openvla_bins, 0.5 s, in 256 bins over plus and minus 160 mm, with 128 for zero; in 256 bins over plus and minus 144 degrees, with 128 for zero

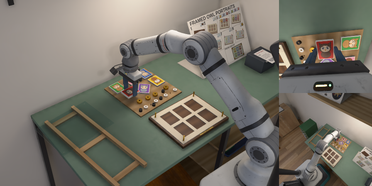R -42 -13 1574, -1 78 63, -65 -48 59, 55. Base. Camera 1032, 0 -78 -63

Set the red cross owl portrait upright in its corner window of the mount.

220 126 103 128 153 149 102 128 128 128
